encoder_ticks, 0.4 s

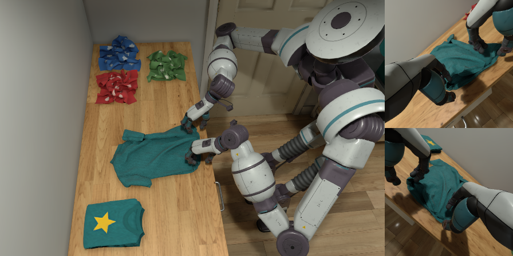R joints 70 57 -61 140 31 -84 66, 538 -149 858, -1 0 -100, 99 13 -1, 36, tips 22 30 153, 30 86 155, 6 87 154. L joints 56 32 -46 134 21 -96 44, 554 27 856, 0 0 -100, -96 30 0, 36, tips 22 -30 153, 30 -86 154, 6 -86 154. Torso joints 426. Base. Camera 801 720 2019, -17 -59 -79, -98 20 5
2842,2701,1353,3642,2397,1092,2797,36,22,30,153,30,86,155,6,87,154,2688,2407,1524,3578,2293,952,2545,36,22,-30,153,30,-86,154,6,-86,154,426,0,0,2048

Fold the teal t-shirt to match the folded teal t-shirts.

2887,2730,1374,3636,2478,1123,2742,36,22,29,153,30,87,154,6,88,154,2721,2404,1545,3591,2351,931,2516,37,22,-29,153,30,-87,154,6,-86,154,425,0,0,2048
